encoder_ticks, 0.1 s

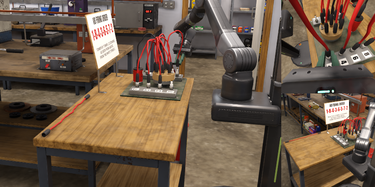R joints 59 59 56 32 99 -140, 386 -415 120, 19 69 -69, 97 -24 2, 17. Torso joints 498. Base. Camera 190 1677 576, 19 -93 -30, -98 -20 2
2714,2714,2690,2411,3172,457,17,498,0,0,2048

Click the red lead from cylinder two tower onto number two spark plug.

2713,2713,2692,2411,3170,458,0,498,0,0,2048
